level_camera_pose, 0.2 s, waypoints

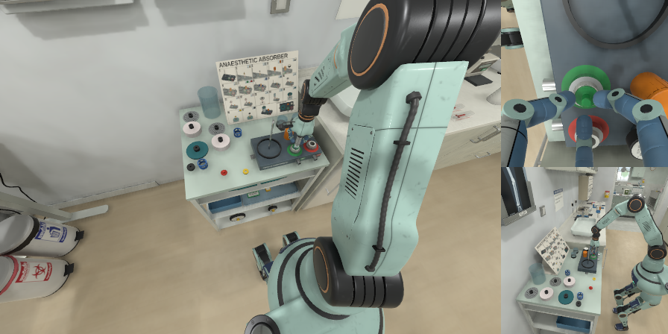R 207 583 479, 1 100 0, 31 0 95, 23, tips 0 -19 147, 17 10 147, -17 9 146. Base. Head -20 59. Camera 681, 0 86 52, 100 0 0
R552646370501600500531500595023t500500500i500500500m500500500 B500500500 E500500

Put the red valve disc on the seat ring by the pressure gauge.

R544644362501600500531500595024m499500501
